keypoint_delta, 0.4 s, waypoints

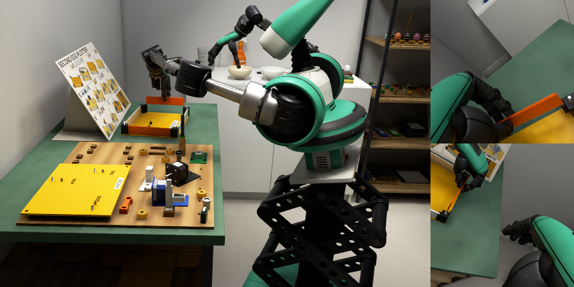R 48 327 1637, 0 100 0, -95 0 30, 96, tips 15 -12 123, 21 106 124, 4 106 125, -13 107 122, -28 104 102. L -186 456 1575, 3 100 4, -7 5 -100, 0, tips 15 -40 124, 25 -52 125, 5 -54 125, -10 -43 56, -22 -41 51. Base. Camera 1378, 1 38 92, 100 -3 0

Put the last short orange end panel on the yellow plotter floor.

R500500500 L498509500503500499502500499t503481492i496511495m500508496r500500500l500500500 B500500500
